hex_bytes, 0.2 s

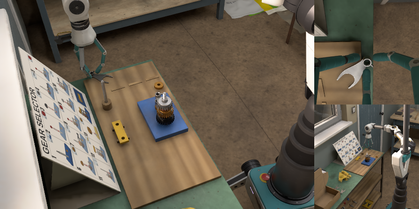R -272 881 992, 0 100 0, 16 0 99, 28, tips 0 -21 200, 18 10 200, -17 10 199. Base. Camera 911, -3 73 68, 100 4 0

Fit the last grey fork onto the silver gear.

800800800800800800D8C8008198007EB7F97FF80F7F97FF800800800
